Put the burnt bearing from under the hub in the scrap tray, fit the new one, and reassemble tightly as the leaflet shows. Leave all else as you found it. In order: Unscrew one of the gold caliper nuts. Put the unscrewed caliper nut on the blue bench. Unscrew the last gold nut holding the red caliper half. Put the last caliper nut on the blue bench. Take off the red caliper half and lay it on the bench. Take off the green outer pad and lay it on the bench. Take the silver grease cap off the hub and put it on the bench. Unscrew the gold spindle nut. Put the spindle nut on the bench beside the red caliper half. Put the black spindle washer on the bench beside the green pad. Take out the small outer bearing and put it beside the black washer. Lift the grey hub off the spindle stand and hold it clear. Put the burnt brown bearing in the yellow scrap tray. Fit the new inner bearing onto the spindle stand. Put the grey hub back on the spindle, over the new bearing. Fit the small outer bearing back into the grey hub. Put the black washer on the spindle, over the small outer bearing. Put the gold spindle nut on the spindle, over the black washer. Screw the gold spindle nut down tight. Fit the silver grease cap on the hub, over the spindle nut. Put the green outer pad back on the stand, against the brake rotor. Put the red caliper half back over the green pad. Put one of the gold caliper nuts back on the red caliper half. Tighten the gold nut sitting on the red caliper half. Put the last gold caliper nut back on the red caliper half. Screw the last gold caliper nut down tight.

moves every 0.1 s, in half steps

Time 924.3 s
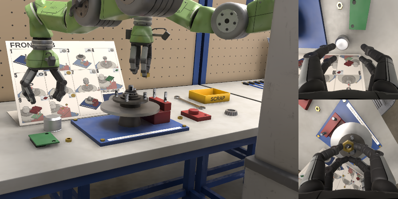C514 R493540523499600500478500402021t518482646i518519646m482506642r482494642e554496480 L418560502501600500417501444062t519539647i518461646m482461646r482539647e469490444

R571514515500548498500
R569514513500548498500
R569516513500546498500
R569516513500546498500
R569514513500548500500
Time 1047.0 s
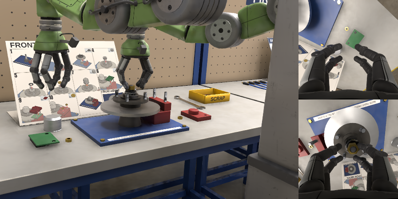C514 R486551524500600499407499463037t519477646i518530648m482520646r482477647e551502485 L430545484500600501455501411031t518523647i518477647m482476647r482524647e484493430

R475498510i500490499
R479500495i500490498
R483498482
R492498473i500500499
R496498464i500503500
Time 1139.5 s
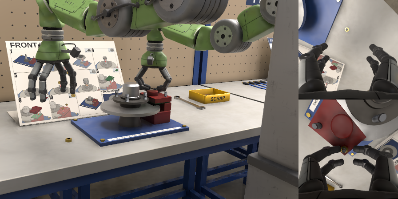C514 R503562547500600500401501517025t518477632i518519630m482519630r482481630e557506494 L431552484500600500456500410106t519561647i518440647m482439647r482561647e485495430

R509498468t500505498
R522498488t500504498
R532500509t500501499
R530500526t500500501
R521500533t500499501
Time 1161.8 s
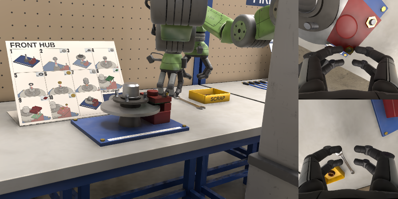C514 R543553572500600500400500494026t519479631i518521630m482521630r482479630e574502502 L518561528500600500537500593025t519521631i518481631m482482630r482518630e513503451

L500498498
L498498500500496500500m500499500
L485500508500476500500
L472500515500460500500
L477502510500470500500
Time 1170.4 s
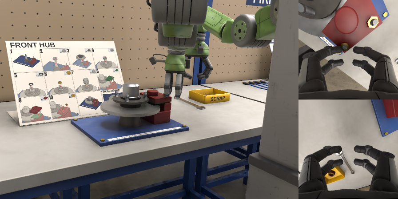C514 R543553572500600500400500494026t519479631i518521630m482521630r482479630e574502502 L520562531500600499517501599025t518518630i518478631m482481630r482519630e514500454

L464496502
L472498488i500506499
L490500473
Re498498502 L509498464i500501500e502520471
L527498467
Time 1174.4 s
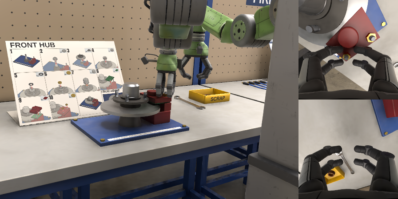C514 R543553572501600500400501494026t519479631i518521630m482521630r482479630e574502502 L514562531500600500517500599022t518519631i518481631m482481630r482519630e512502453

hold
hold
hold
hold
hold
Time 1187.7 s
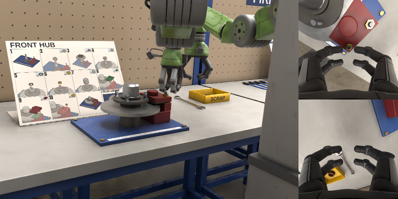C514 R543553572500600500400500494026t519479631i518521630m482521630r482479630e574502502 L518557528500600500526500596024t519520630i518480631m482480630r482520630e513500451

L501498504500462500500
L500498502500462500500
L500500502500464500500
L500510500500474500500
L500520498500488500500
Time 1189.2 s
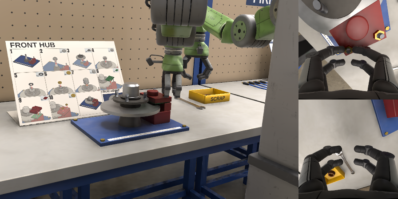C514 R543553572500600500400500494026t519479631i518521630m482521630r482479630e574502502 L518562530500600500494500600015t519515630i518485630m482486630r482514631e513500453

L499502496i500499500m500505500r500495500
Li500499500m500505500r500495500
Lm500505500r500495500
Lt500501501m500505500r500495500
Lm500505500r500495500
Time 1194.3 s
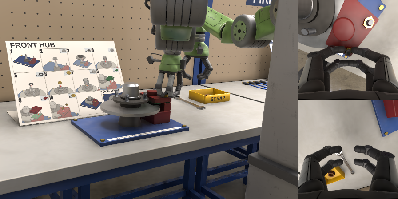C514 R543553572500600500400500494026t519479631i518521630m482521630r482479630e574502502 L517562528499600500543500590013t517514631i518486631m482495629r482505629e513503450

Lt502475478m500528470
Lr500472470
Lt502478483i500531474m500523477r500477477
Lt501491494i500514492m500507493r500492493
Lt500501500i500501500m500495500r500505500
Lt501512504i500503499m500495502r500505502
Lt501515505i500511494m500504498r500496498
L503492495500504498500t501508503i500515491m500512494r500488494
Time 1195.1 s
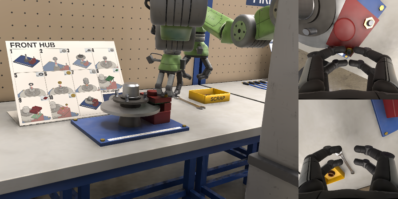C514 R543553572500600500400500494026t519479631i518521630m482521630r482479630e574502502 L516561528499600500544500590018t518521633i518487631m482492628r482508629e513503450

L505484493500508498500t501495497i500497499m500489502r500510502
L506470497t501496496i500488500m500483503r500517503
L504458501i500485501
L502466500t500502499i500491501m500491501r500509501
L502476498i500498500
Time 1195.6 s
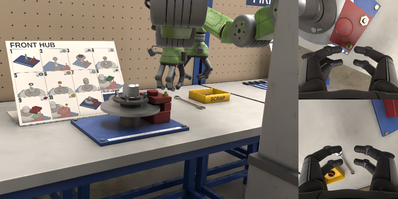C514 R543553572500600500400500494026t519479631i518521630m482521630r482479630e574502502 L517555528499600500547500588027t519520630i518478630m482479630r482522631e513500450

L499486496i500501500
hold
Lm500501500r500499500
hold
hold
hold
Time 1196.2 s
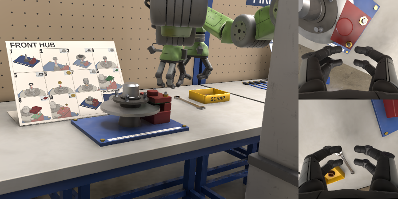C514 R543553572500600500400500494026t519479631i518521630m482521630r482479630e574502502 L517553527499600500547500588027t519521630i518479630m482479630r482521631e513500450

hold
L499496496
hold
hold
hold
Rt500495500i500506500m500506500r500494500 L500482498t500506500i500495500m500495500r500505500
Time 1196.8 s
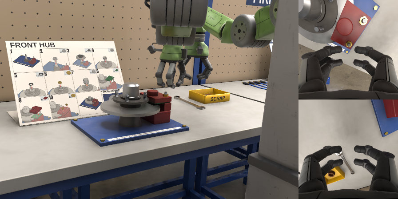C514 R543553572500600500400500494026t519479631i518521630m482521630r482479630e574502502 L517553527499600500547500588027t519521630i518479630m482479630r482521631e513499450

Rt500489501i500511501m500511501r500489501 L499464496t500511501i500489501m500489501r500511500
Rt500486506i500516508m500516508r500484508 L488442490500498500500t500514506i500484508m500484508r500516508
Rt500486512i500515514m500515514r500485514 L473432480500492498500t500514513i500485514m500485514r500515514
Rt500488513i500513513m500512513r500488513 L448442464500484498500t500510513i500488513m500487513r500513513
Rm500506507 L423462449498476500500t500506508
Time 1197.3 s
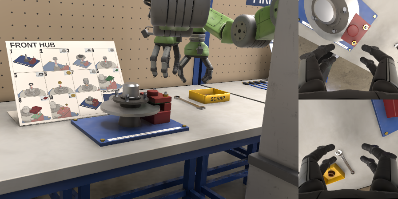C514 R543553572500600500400500494067t519459644i518542644m482542644r482458644e574502502 L510539522500600501539499592067t519540644i518458644m482458644r482542644e511494448

L407482440498472500500r500502502
L401492437498470500500
L399498437498468500500
L399496437498468500500t500502500
L401496435498468500500
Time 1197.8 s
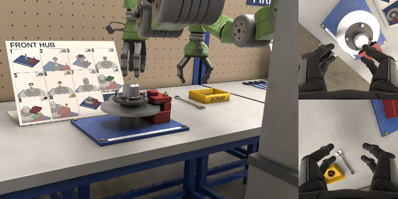C514 R543553572500600500400500494070t519457646i518544646m482543645r482457645e574502502 L484536507501600501512499599069t519542645i518457645m482457646r482543645e503494435

L401496435498468502500
L401498435498468502500
L401498437498470500500
L399496437498470500500
L401496437498468502500
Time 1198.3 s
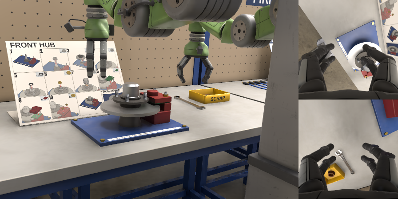C514 R543553572500600500400500494070t519457646i518544646m482543645r482457645e574502502 L458536490501600500484500599070t519543645i518457645m482457646r482543645e497494427

L403496436498468502500
L403496436500470502500
L410496441500472502500
L421502448498474502500
L441516461498482502500
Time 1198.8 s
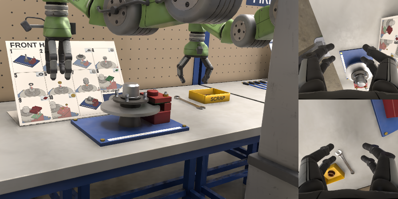C514 R543553572500600500400500494070t519457646i518544646m482543645r482457645e574502502 L434536475501600500459500591070t519543645i518457645m482457646r482543645e489493425

L463532473500488502500
L484534486
L495524495
L502512500
hold
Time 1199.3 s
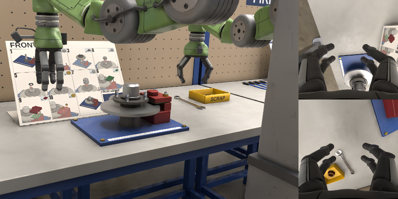C514 R543553572501600500400501494070t519457646i518544646m482543645r482457645e574502502 L431542473500600500456500590070t519543645i518457645m482457646r482543645e488497424

hold
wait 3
R502496498 L502498500
hold
hold
R502498498
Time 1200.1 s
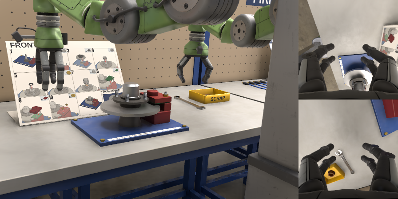C514 R543553572501600500400501494070t519457646i518544646m482543645r482457645e574502502 L431542473500600500456500590070t519543645i518457645m482457646r482543645e488498424

hold
hold
hold
hold
hold
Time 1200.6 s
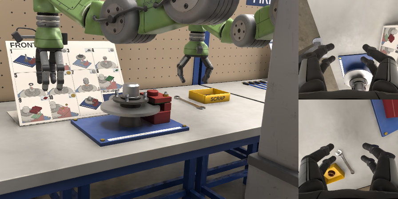C514 R543553572501600500400501494070t519457646i518544646m482543645r482457645e574502502 L431542473500600500456500590070t519543645i518457645m482457646r482543645e488498424

done
